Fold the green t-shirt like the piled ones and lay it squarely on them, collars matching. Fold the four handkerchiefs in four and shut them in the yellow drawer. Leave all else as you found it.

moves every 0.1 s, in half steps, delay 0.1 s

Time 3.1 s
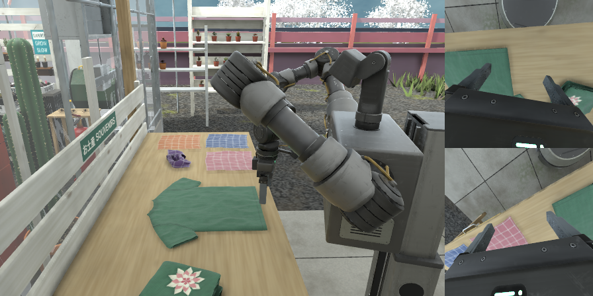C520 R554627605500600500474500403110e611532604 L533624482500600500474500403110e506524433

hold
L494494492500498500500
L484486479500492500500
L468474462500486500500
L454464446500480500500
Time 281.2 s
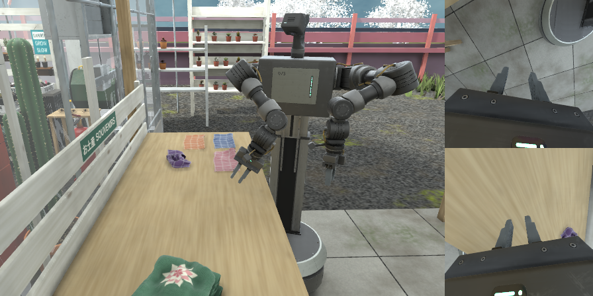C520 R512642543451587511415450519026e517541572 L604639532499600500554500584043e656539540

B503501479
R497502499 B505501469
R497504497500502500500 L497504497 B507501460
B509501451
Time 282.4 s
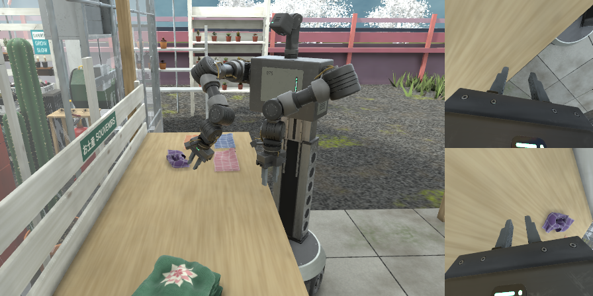C520 R459642584462587532434450556026e475541609 L536639532500600500587500550043e581539514

B514499417
B514499421
B513500426
B512500430
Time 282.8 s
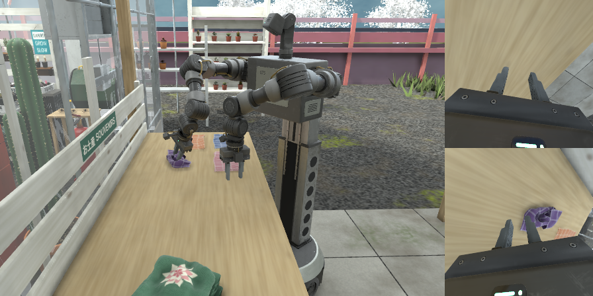C520 R441642613471587540449450570026e463541633 L503639544500600500596500528043e544539516

B511500436
B510500442
R502500499 B509500451
L502500499 B507500461
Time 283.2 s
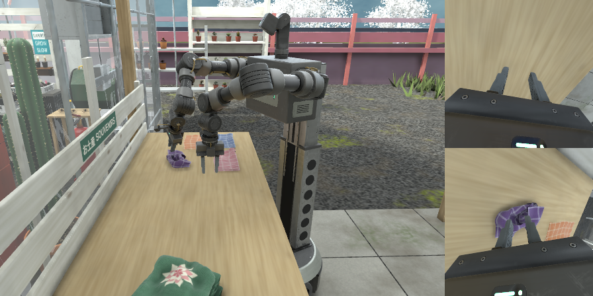C520 R433642637478587545462450578026e457541652 L481639558500600500599500510043e517539523

L503500497 B505500471
R503498497 B504500482
L504498498 B502500492
L503498497
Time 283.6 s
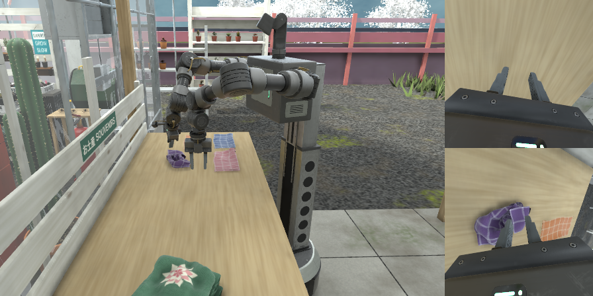C520 R430642647482587546469450581026e456541659 L473639565500600500600500502043e508539526

hold
R500498500
L501500502
hold
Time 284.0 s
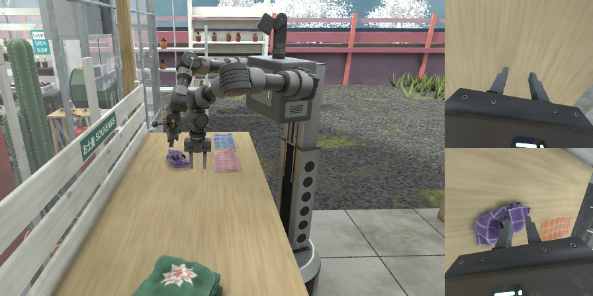C520 R430642647482587547469450581026e457541659 L473639565500600500600500502043e509539526

R500500500
L500500500
hold
hold
R502506499503500501500
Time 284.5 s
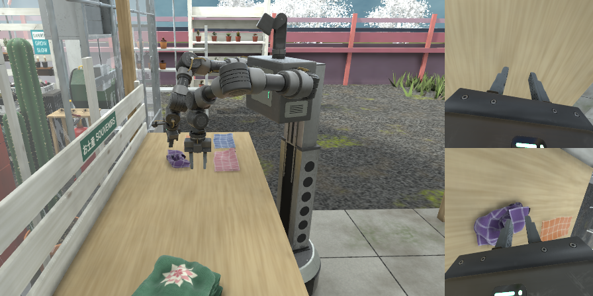C520 R430642647482587547469450581026e457541658 L473639565500600500600500502043e509539526

R501512497505500502500
R503520497508500503500
R504524494511498504500
R505528496513498505500
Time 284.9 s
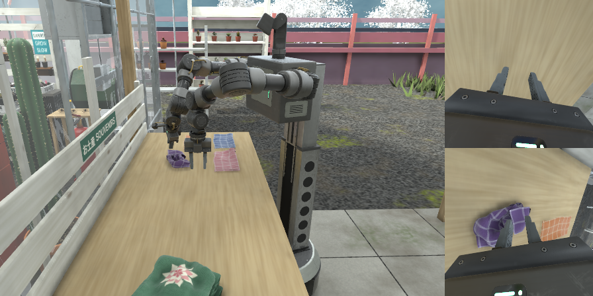C520 R431645647481584550469446579026e459546653 L473639565500600500600500502043e509539526

R503526497513500505500
R503528501513500505500
R501528502511498506500
R498528505511498504500
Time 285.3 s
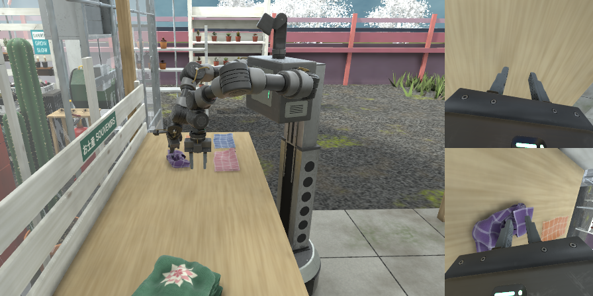C520 R431650646478579558471438573026e464555646 L473639565500600500600500502043e509539526

R495528509509500505500
R496526515508500503500
R493522518508500503500
R491516524
